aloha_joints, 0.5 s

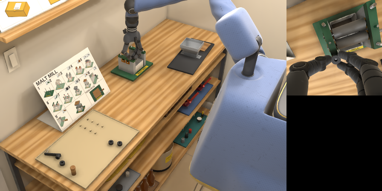R joints 118 43 -137 83 -65 23 -119, 862 -486 149, 1 1 -100, -41 -91 -1, 13, tips 0 -17 175, 15 18 177, -15 18 177. Torso joints 666. Base. Camera -146 1031 1297, 41 -67 -63, -85 -53 1
[2.066, 0.755, -2.389, 1.450, -1.139, 0.401, -2.078, 0.09, 0.000, -0.017, 0.175, 0.015, 0.018, 0.177, -0.015, 0.018, 0.177, 0.666, 0.000, 0.000, 0.000]

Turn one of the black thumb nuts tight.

[1.990, 0.797, -2.233, 1.420, -1.252, 0.335, -1.118, 0.00, 0.000, -0.007, 0.171, 0.015, 0.009, 0.174, -0.015, 0.010, 0.175, 0.665, 0.000, 0.000, 0.000]
